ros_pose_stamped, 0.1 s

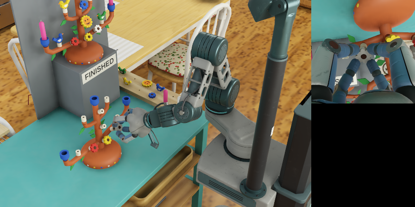R 472 227 963, 82 7 -58, 42 61 67, 27, tips 0 -22 157, 24 0 157, 0 24 157, -22 0 157. Base. Camera -417 1143 2072, 49 -62 -62, -79 -61 -1
pose: {position: {x: 0.4716, y: 0.2268, z: 0.9628}, orientation: {x: 0.375, y: 0.805, z: 0.229, w: 0.400}}
gripper: {position: 0.0270}
thumb: {thumb_x: 0.0000, thumb_y: -0.0224, thumb_z: 0.1566}
index: {index_x: 0.0240, index_y: 0.0000, index_z: 0.1567}
middle: {middle_x: 0.0000, middle_y: 0.0237, middle_z: 0.1569}
ring: {ring_x: -0.0219, ring_y: 0.0000, ring_z: 0.1568}
base: {forward: 0.0000, left: 0.0000, turn_left: 0.000}

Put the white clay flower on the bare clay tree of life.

pose: {position: {x: 0.4802, y: 0.2273, z: 0.9577}, orientation: {x: 0.374, y: 0.805, z: 0.230, w: 0.400}}
gripper: {position: 0.0125}
thumb: {thumb_x: 0.0000, thumb_y: -0.0160, thumb_z: 0.1538}
index: {index_x: 0.0125, index_y: 0.0000, index_z: 0.1515}
middle: {middle_x: 0.0000, middle_y: 0.0120, middle_z: 0.1518}
ring: {ring_x: -0.0101, ring_y: 0.0010, ring_z: 0.1512}
